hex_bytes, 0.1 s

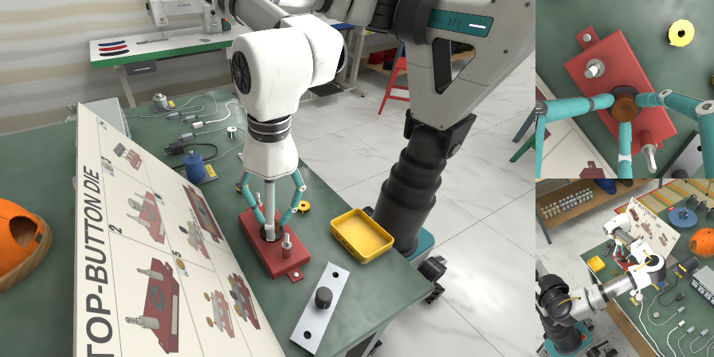R -2 399 328, 0 100 0, 84 0 -54, 27, tips 0 -20 199, 17 10 199, -17 10 199. Base. Camera 444, -1 65 76, 100 2 0

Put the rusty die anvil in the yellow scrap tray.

7FF7F9804800800800F2B8008247F07CC7E67E48367EB7EB800800800
